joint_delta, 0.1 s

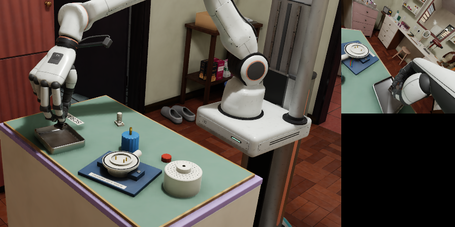R joints 20 29 84 23 58 -89, 723 -115 103, -1 1 -100, 85 53 0, 6, tips 22 52 176, 34 79 178, 9 81 178, -14 61 79, -31 60 72. Torso joints 460. Base. Camera 1233 981 671, -59 -69 -42, -78 62 8

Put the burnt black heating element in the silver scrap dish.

R509522504523476476494t500510497i499495498m500494497r500500500l501500500 B500500500
